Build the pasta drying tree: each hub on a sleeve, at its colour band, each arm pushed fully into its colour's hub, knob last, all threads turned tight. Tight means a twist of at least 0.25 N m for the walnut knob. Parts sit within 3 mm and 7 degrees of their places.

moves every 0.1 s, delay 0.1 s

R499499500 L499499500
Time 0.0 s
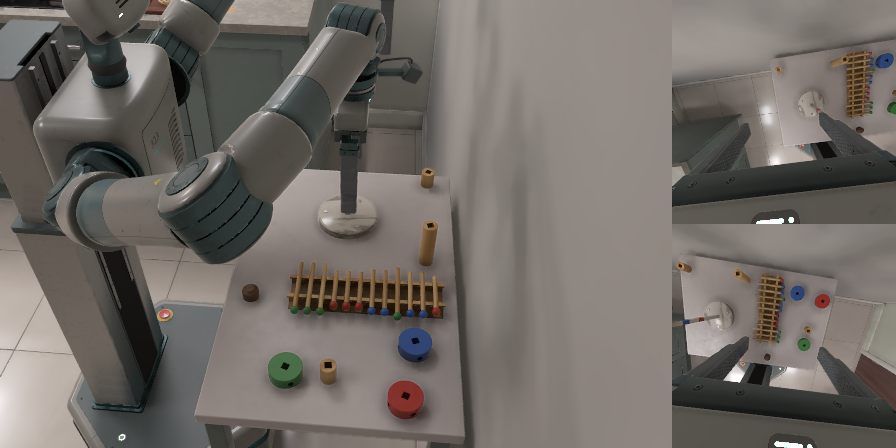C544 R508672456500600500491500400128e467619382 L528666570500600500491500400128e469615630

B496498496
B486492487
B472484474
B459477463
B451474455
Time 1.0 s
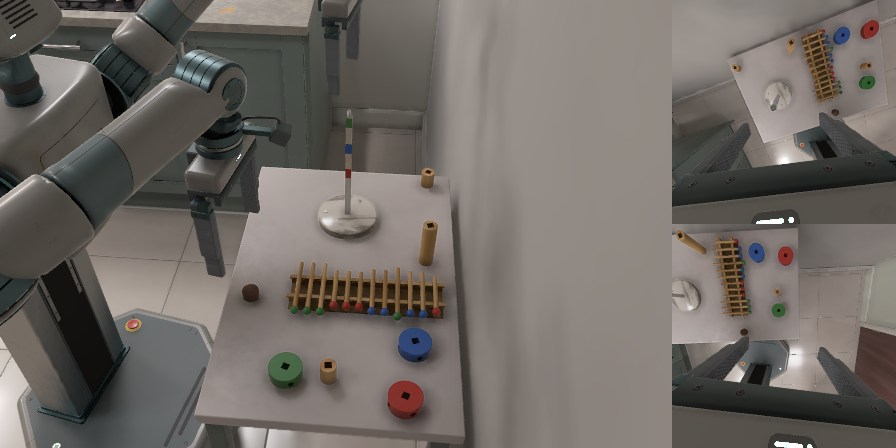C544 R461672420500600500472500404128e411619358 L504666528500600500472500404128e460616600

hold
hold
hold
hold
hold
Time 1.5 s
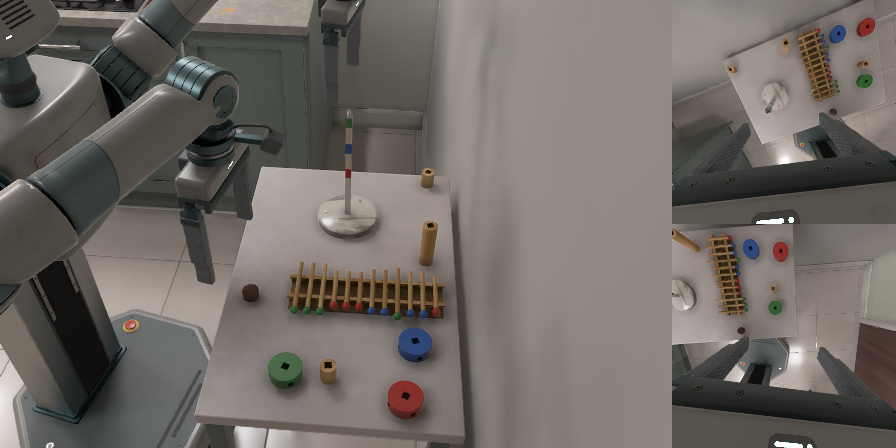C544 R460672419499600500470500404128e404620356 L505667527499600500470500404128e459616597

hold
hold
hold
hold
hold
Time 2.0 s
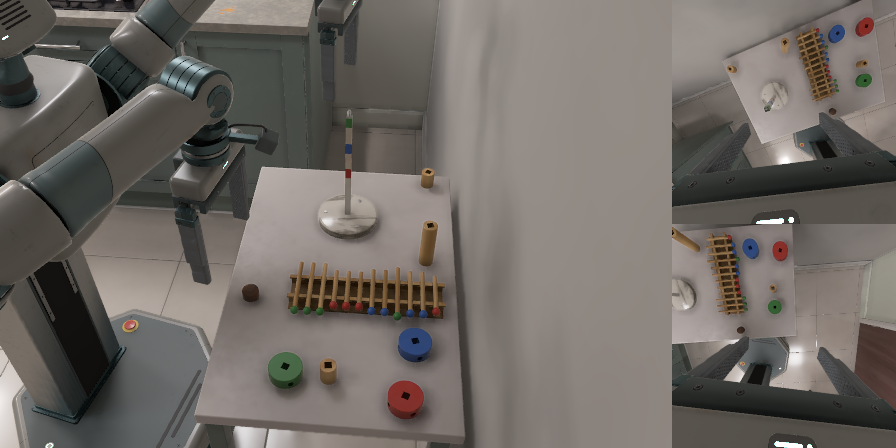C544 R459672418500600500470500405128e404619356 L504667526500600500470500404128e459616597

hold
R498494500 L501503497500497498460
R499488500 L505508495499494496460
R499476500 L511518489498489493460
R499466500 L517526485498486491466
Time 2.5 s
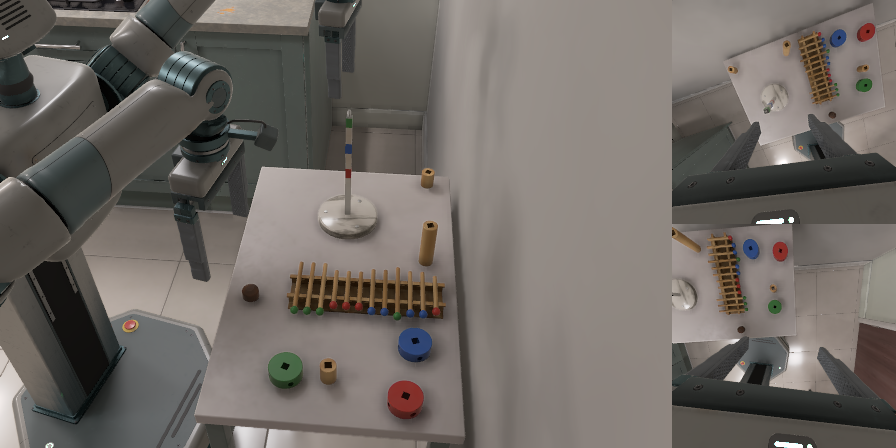C544 R459671418500600500470500404128e404619356 L504668526502600500473500404088e459616597

R499459500e498483512 L522536479498484490500e511504489
R499458500e498482513 L526543476499484490500e515504483
R499466500e499486511 L529547474499484489500e518505477
R499476499e500491508 L530549474499483489500e521507473
R499488499 L530549474500483489500e522508469
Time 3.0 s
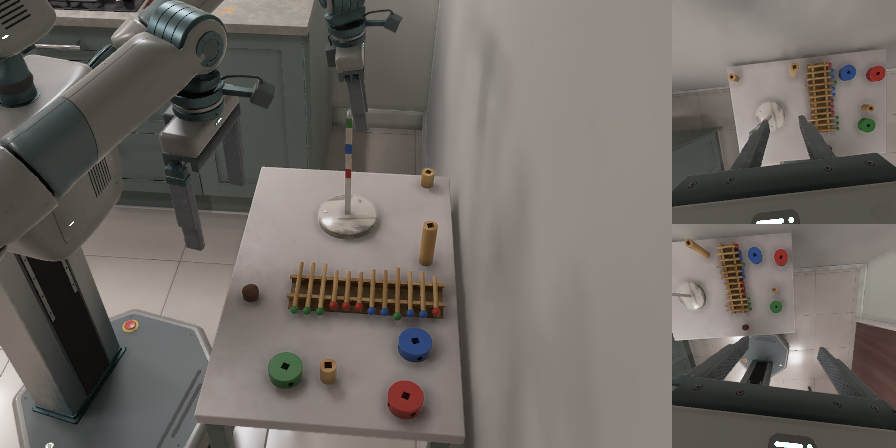C544 R459654419500600500470500404128e402612360 L516686516517599500498501400054e463617592

L530549474500483489500e523508464
L529549474501484489500e528517462
L529549475502484488500e530524461
L530550476502484489500e530526457
L530550478502483489500e528526453
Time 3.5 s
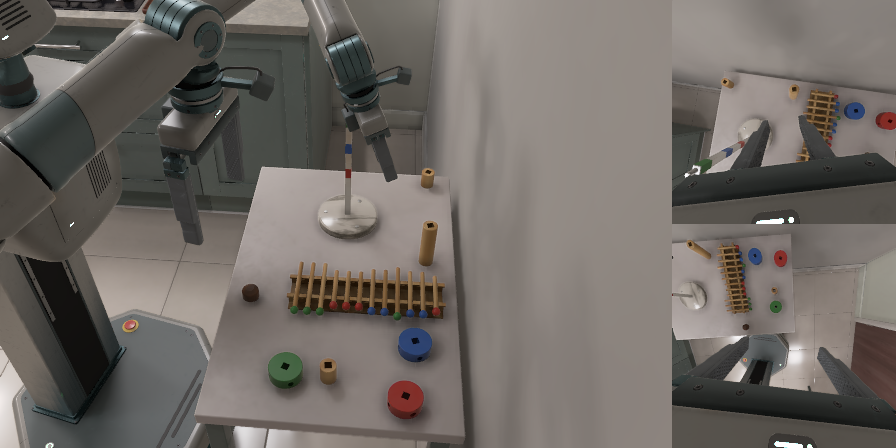C544 R459652418500600500470500405128e402611361 L529708505532595508524501403054e474623577

L530550480503483489500e529534453
L529549482504483489500e527538453
L527545487505484489500
L523539492505484490500
L516527498504486491500
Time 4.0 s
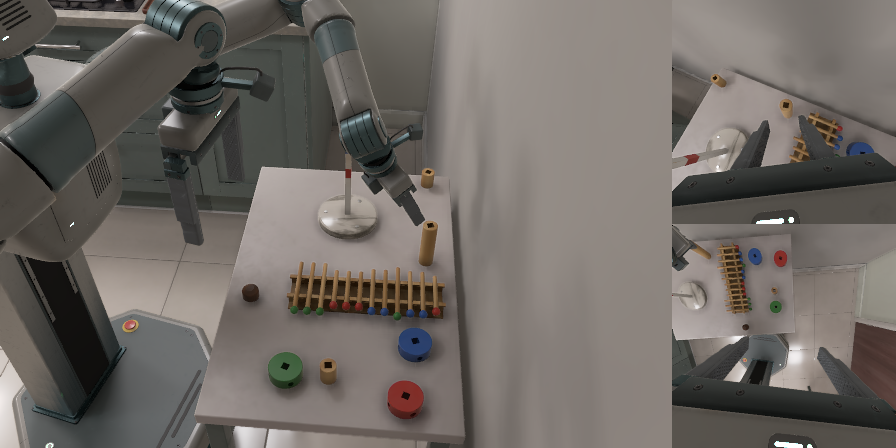C544 R459652418500600500470500404128e402611361 L542729497541588523547501412054e485636557

L510517502503489493500e509521478
L505508503
hold
L500500501
hold
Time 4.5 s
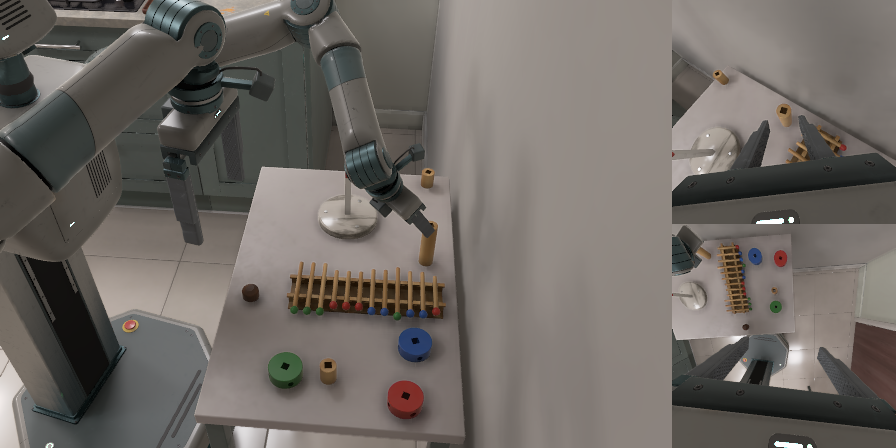C544 R459652418500600500470500404128e402611361 L546736497544584531558500418054e489643549

hold
hold
hold
R498498502 L498498501
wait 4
L502504502500499500500
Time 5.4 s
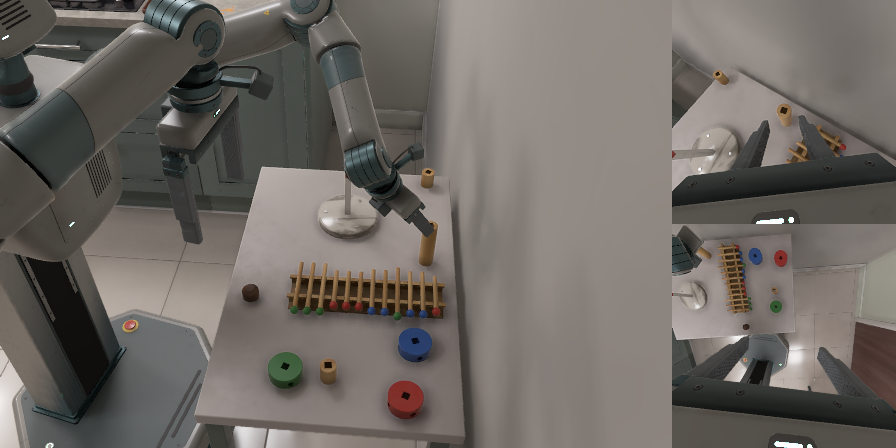C544 R459652419500600500470500404128e402611361 L546735497544584531558500418054e489643549

L505509504
L510519507
L514525510e507526502
L516530512e509536505
L516529512e508535505
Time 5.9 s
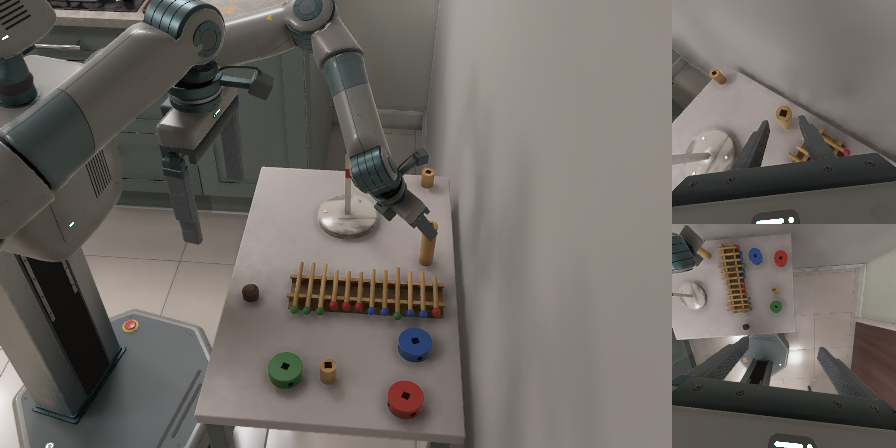C544 R459652418500600500470500404128e402611361 L549741499544584532558500419054e490647549

L512524510
L508516507500500499500
R498499500
L501502501
hold
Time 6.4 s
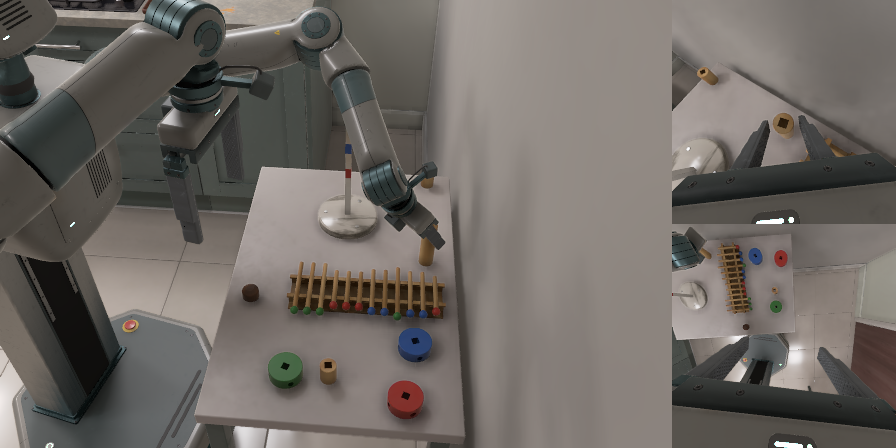C544 R459652419500600500470500404128e402611361 L554751503544584532559500419054e492657551

L500499500500500500460
L499499501500500500460
L499499501500500500460
L499499500500500500490
L499498500500500500490
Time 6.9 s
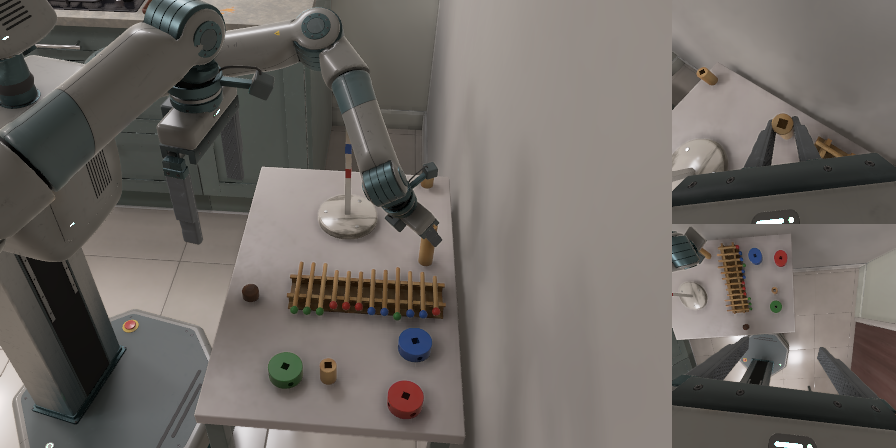C544 R459652418500600500470500404128e402611361 L554751503544584532559500419031e492657551

L499493500500500500490
L498486501
L495473504
L490461508
L483449514500501500500
L477443518500502500500
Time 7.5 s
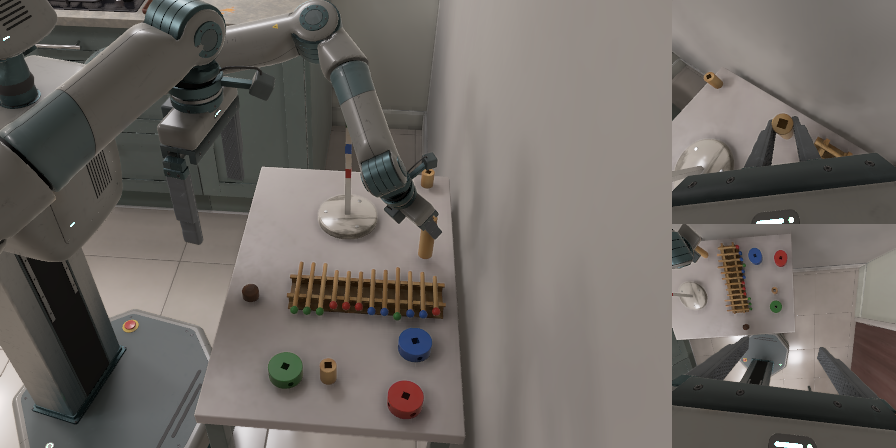C544 R459652418500600500470500404128e402611361 L553744504544584532558500419031e491652554

L473440521500503500500
L471440522500504501500e481463533
L472440523501504501500
L472439522501504501500
L472439522501505500500
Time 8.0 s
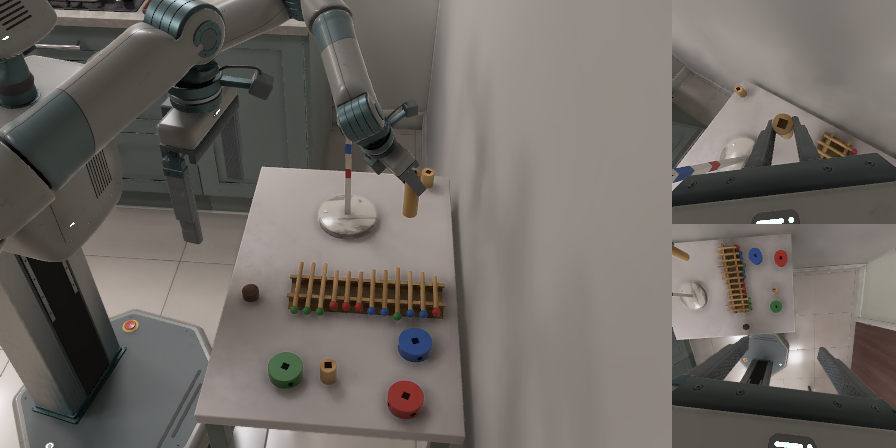C544 R459652419500600500470500405128e402611361 L544721511546584529555499416031e483636569

L472439522500505500500
L472439522500505500500e473473532
L472439522500505501500e473474529
L472439521501505501500e472476528
L471441522501505501500e472479528
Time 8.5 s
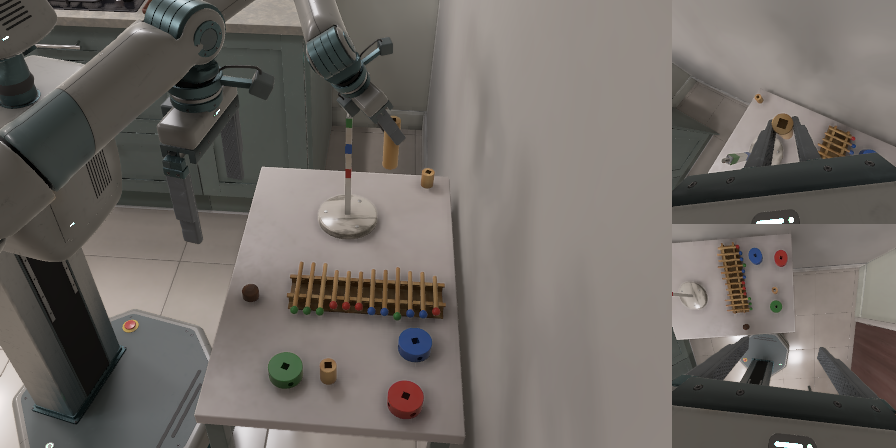C544 R459652419500600500470500404128e402611361 L531692522548584526547499412031e471623584

L468444525501504500500e470483530
L465449527500504500500e470487532
L463465528500505500500e473496534
L466481527500505500500e477503533
L474499521501504500500
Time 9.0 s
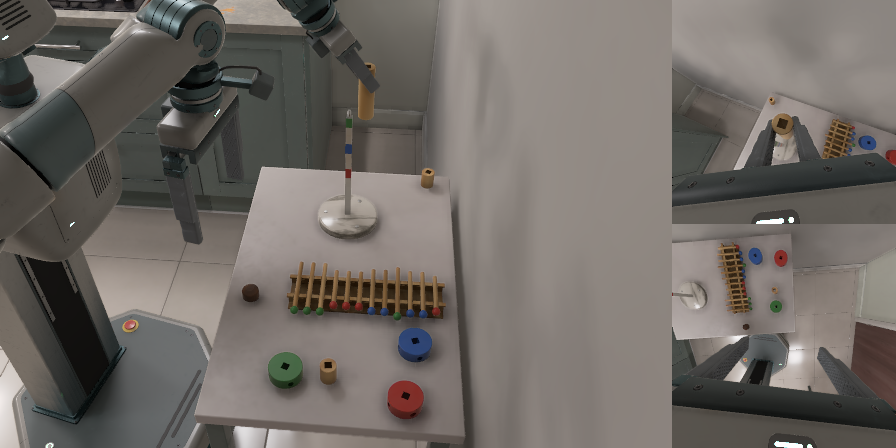C544 R459652419500600500470500404128e402611361 L517670532550584522540500409031e458617599

L485507512501503501500
L493508504
hold
L498500500500500500500
L498499500
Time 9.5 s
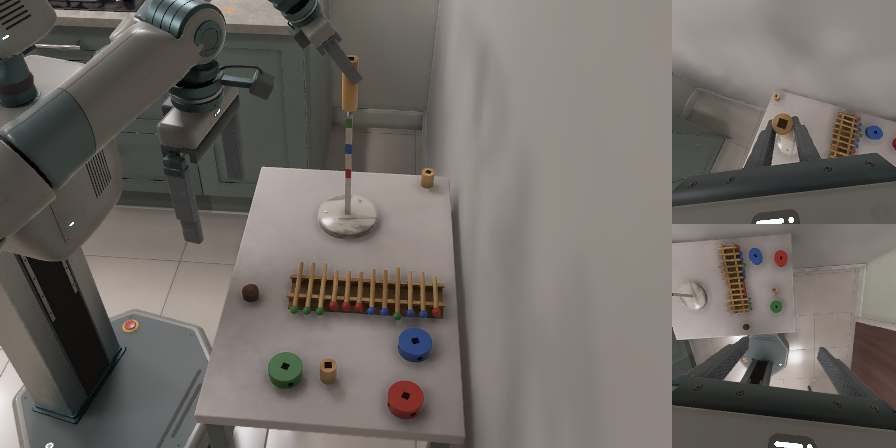C544 R459652419500600500470500405128e402611361 L510671538550584520536501407031e454619606

hold
L498500500
L499504500
L498510500499500499500
L499514500
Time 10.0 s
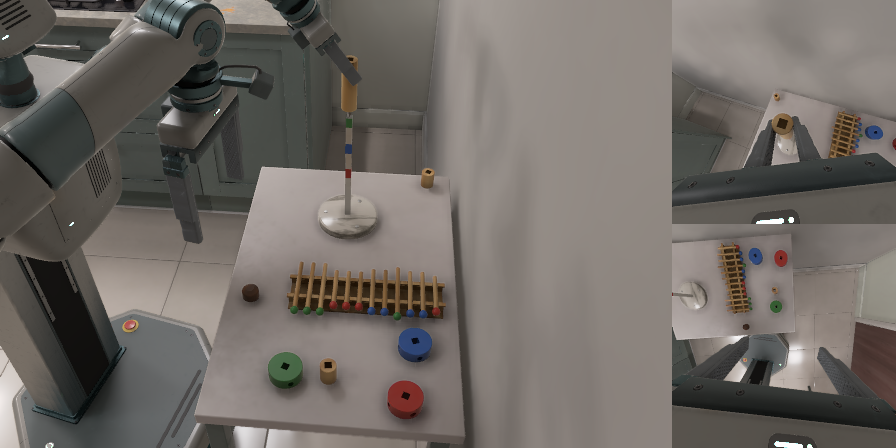C544 R459652419500600500470500404128e402611361 L510671538551584520536500407031e454620606

L499516500
L499517500
L499520499
L499529499e507509500
L498540499
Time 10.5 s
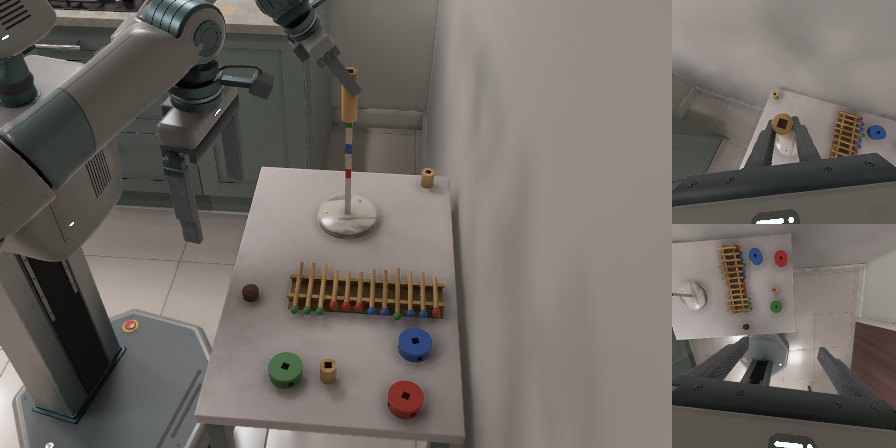C544 R459652419500600500470500404128e402611361 L510679538551584519536499407031e456623608

L499549500
L499554500
L499555500e516523499
L499555500500501500500e516523496
L499554499e516523495
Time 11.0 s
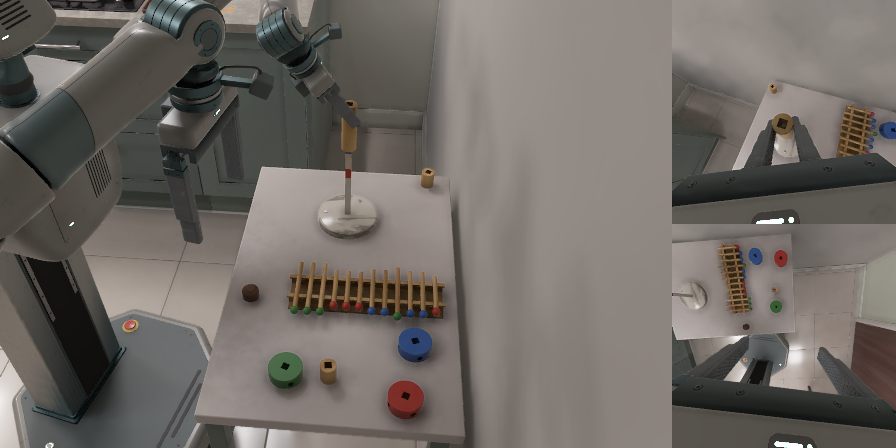C544 R459652419500600500470500404128e402611361 L510700538551584520536500407031e461631608

L499555499e517525494
L499555499e518528494
L498555499e519537496
L498555499e518540497
L499553499
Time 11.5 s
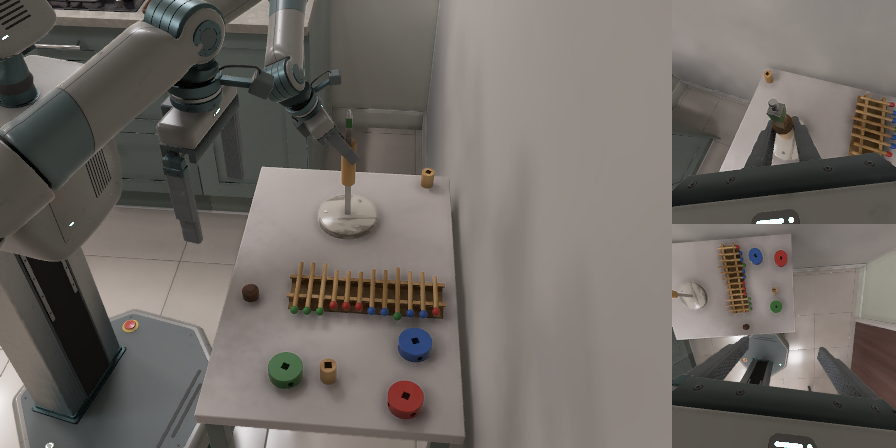C544 R459652419500600500470500404128e402611361 L510724538552583520536500407030e468642606

L499547499
L499538499
L498527499
L499517499499500500524e504516499
L499508499
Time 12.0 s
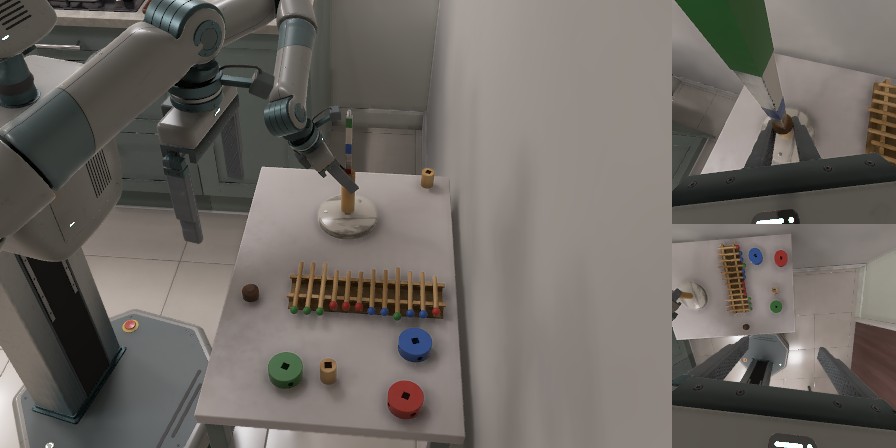C544 R459652419500600500470500404128e402611362 L510744538551583520536500407030e474656603

hold
hold
hold
hold
L495495500501500500500
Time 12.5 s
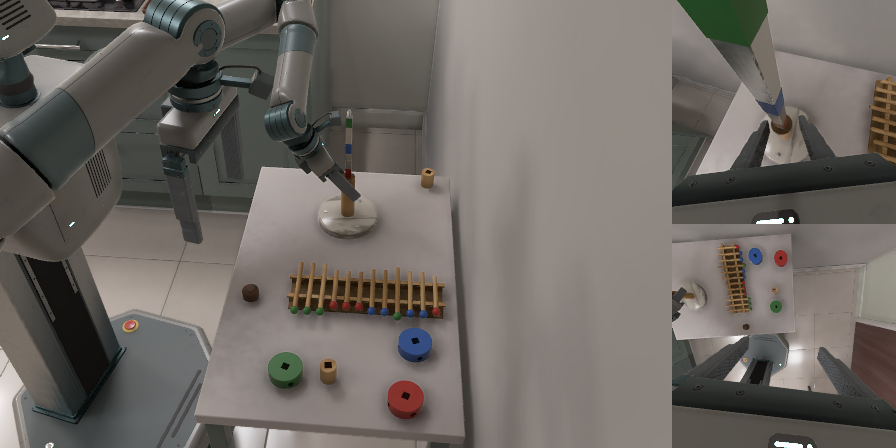C544 R459652419500600500470500405128e402611361 L510746538552584519536499407054e474658604

L491491498
L482488494
L475491488
L471498475
L474506462500501500500
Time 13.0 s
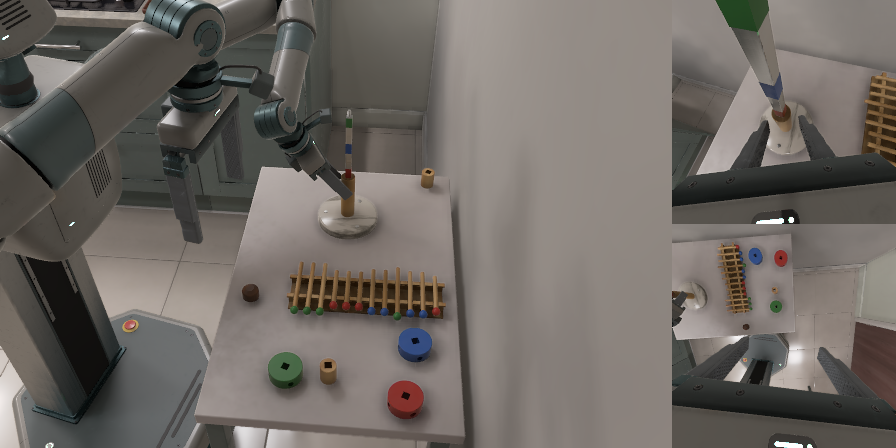C544 R459652419500600500470500405128e402611361 L504743535552583519536500407054e475657602

L487511447500502500500e532502437
L501511438500503500500
L513508433500503500500
L518505432500503501534
L520503432500504500500
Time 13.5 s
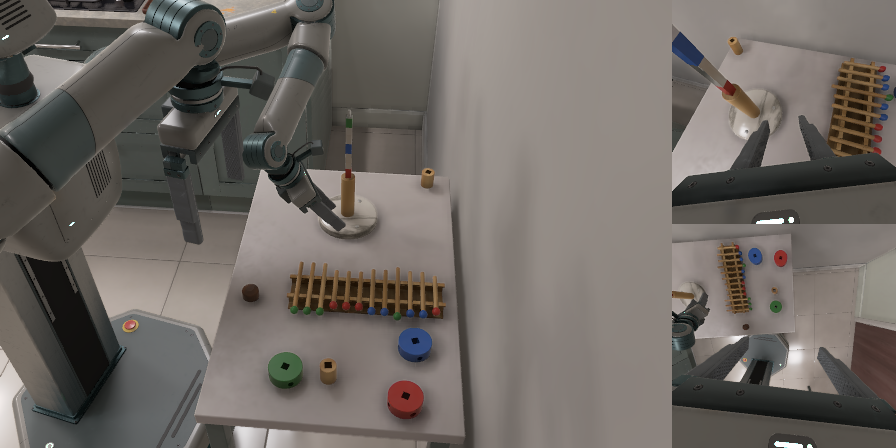C544 R459652418500600500470500405128e402611361 L502747514552583519533500406054e487657577

L520501432499504500500
L520500432499504500500e508503442
L519499432499504500500e505503442
L518499431499504500500e502502441
L517499431500504500500
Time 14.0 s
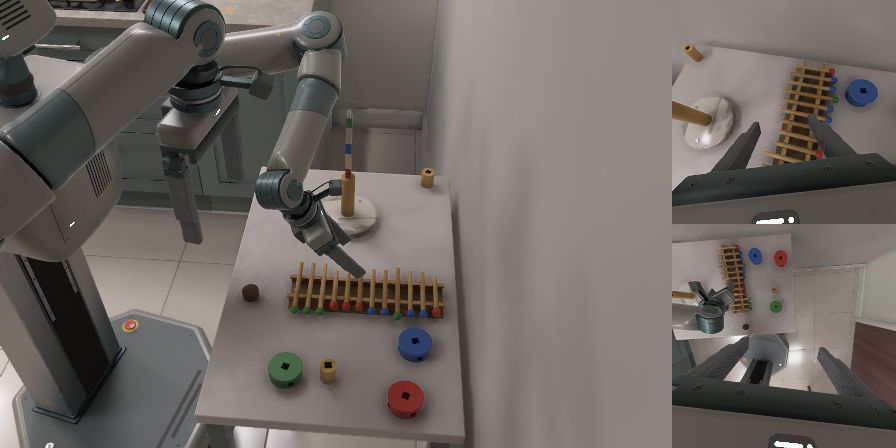C544 R459652418500600500470500404128e402611361 L512748482552584516528501404088e492658550

L516499431499504499500
L515499431499504499500
L514499431499504499500
L514500431499504500500
L513501431499504500500
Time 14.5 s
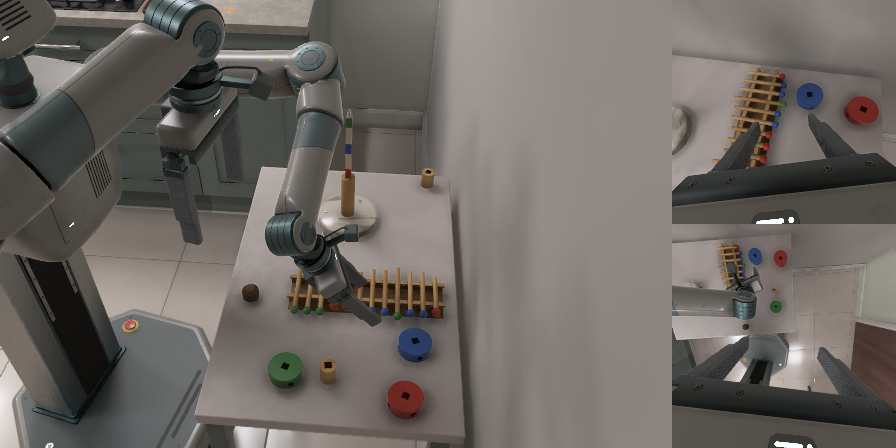C544 R459652418500600500470500405128e402611361 L519748451553584513523501403088e491661524

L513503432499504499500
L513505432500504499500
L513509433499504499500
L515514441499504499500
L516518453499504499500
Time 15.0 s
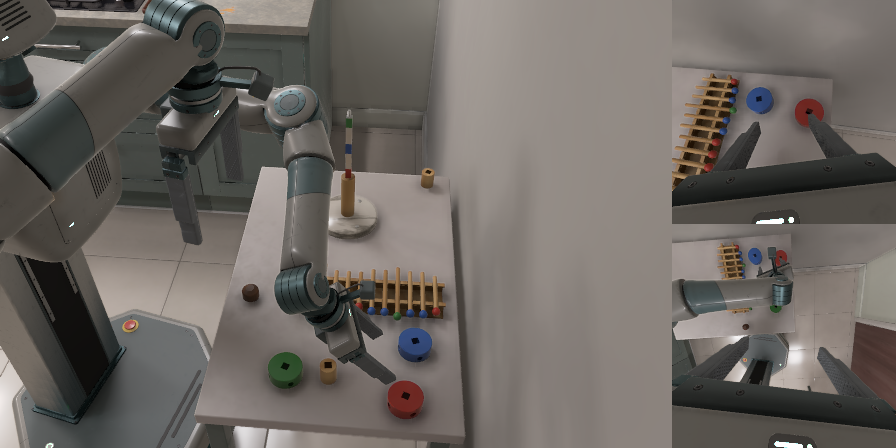C544 R459652418500600500470500404128e402611361 L524751421553584511518501402088e483668497

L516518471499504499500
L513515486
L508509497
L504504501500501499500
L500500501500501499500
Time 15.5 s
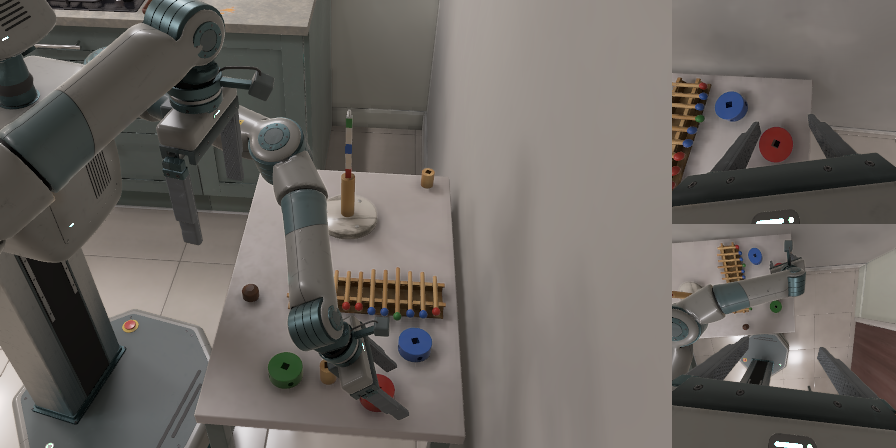C544 R459652418500600500470500404128e402611362 L530758410553584508515500401088e475677485

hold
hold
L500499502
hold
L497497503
